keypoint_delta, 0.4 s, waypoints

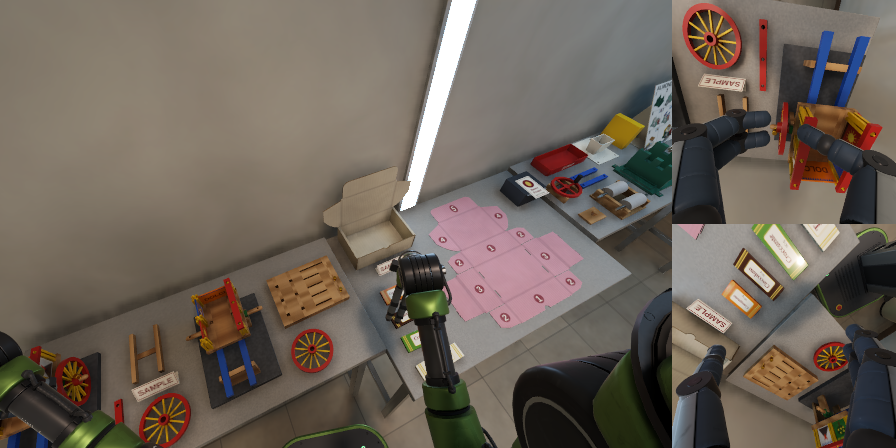R 164 753 369, -8 100 2, -27 0 -96, 126, tips 0 -75 145, 12 74 146, -12 74 147. L -643 756 104, 0 100 0, -89 0 -45, 26, tips 0 22 129, 12 -21 131, -12 -21 131. Base. Head -10 51. Camera 1793, 0 78 62, 100 0 0

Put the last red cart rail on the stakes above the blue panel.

R501500499500499501501500501t500501500i500500500m500500500 L501499499504500503496500499t500499500i500500500m500500500 B485440499
